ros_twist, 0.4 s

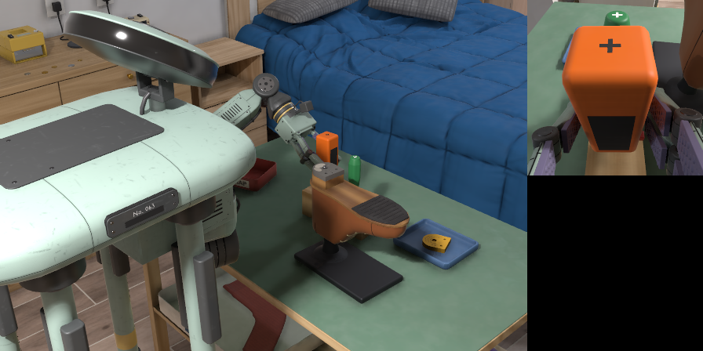R 709 118 154, 3 -83 -56, -100 -4 0, 57. Base. Camera -456 -922 951, 60 65 -47, 72 -69 -4

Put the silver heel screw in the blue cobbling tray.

twist: {linear: {x: -0.040, y: 0.119, z: 0.126}, angular: {x: 0.21, y: 0.01, z: 0.00}}
gripper: {position: 0.018}
cmd_vel: {linear: {x: 0.000, y: 0.000}, angular: {z: 0.000}}
